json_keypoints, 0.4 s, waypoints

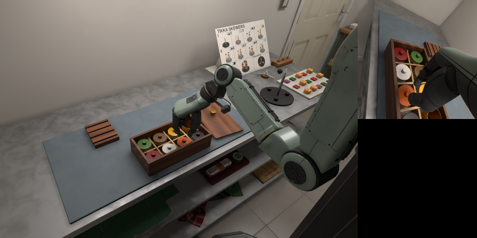R 432 -149 112, 0 0 -100, 94 34 0, 7, tips 19 37 148, 21 75 150, 8 53 86, -14 48 79. Base. Camera 255 468 704, 24 -73 -64, -94 -35 5
{"arm": {"points": [431.8, -148.8, 232.0, 418.8, -153.5, 112.0, 444.6, -144.1, 112.0], "thumb": [19.4, 37.4, 148.3], "index": [20.9, 75.0, 149.6], "middle": [8.1, 52.9, 86.4], "ring": [-13.6, 48.2, 78.7]}, "base": [0.0, 0.0, 0.000]}

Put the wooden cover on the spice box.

{"arm": {"points": [431.7, -148.8, 231.8, 386.5, -165.2, 111.9, 476.8, -132.4, 111.8], "thumb": [19.3, -5.7, 149.0], "index": [27.8, 117.4, 151.3], "middle": [5.0, 94.7, 144.8], "ring": [-13.6, 48.2, 78.9]}}
